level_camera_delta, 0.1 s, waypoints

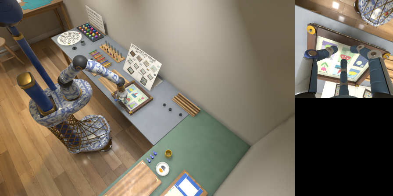R -208 1269 900, 0 100 0, -52 0 86, 36, tips 0 -26 146, 22 13 147, -23 13 146. Base. Camera 2186, 0 81 59, 100 0 0

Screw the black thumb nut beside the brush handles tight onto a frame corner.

R453496569501503500501t500500500i501501500m499501501 B500500500
